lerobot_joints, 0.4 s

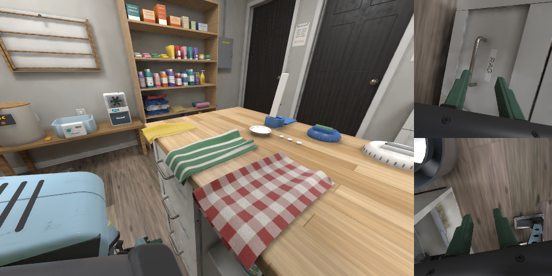R joints 49 109 -67 136 52 -38 -37, 240 -458 498, -1 -1 -100, -100 0 1, 31. L joints 24 74 -65 98 -58 -56 48, 289 528 345, 75 27 -61, 63 0 77, 38. Torso joints 151. Base. Head 55 25. Camera 251 75 1070, 52 74 -42, 82 -57 0
{"right_j1.pos": 48.9, "right_j2.pos": 108.7, "right_j3.pos": -67.2, "right_j4.pos": 136.1, "right_j5.pos": 51.9, "right_j6.pos": -37.6, "right_j7.pos": -37.5, "right_grip.pos": 28, "left_j1.pos": 23.7, "left_j2.pos": 73.7, "left_j3.pos": -64.6, "left_j4.pos": 98.0, "left_j5.pos": -58.4, "left_j6.pos": -56.0, "left_j7.pos": 47.8, "left_grip.pos": 35, "t1.pos": 151.1, "forward.pos": 0.0, "left.pos": 0.0, "turn_left.pos": 0.0, "pan.pos": 54.9, "tilt.pos": 25.0}

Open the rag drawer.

{"right_j1.pos": 48.9, "right_j2.pos": 108.7, "right_j3.pos": -67.2, "right_j4.pos": 136.0, "right_j5.pos": 51.9, "right_j6.pos": -37.6, "right_j7.pos": -37.5, "right_grip.pos": 28, "left_j1.pos": 27.6, "left_j2.pos": 66.5, "left_j3.pos": -63.3, "left_j4.pos": 89.0, "left_j5.pos": -59.4, "left_j6.pos": -50.6, "left_j7.pos": 46.6, "left_grip.pos": 30, "t1.pos": 151.0, "forward.pos": 0.0, "left.pos": 0.2, "turn_left.pos": 0.0, "pan.pos": 54.8, "tilt.pos": 25.1}
